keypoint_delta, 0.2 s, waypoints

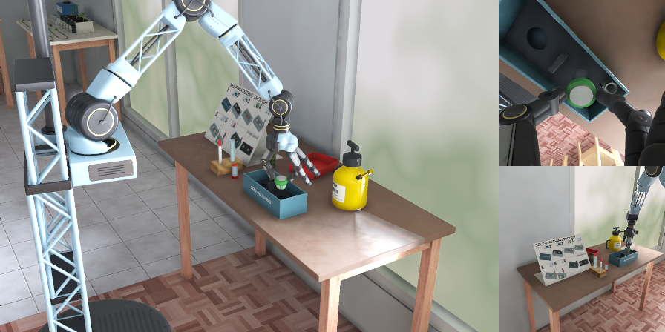R 118 946 2019, 2 100 -1, 94 -2 -33, 45, tips 0 -36 176, 30 124 158, 0 32 178, -30 107 171. Base. Camera 1855, 0 41 91, 100 0 0

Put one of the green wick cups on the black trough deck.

R499539499515500499487500506t500508498i500498501m500487497r500503498 B500500500
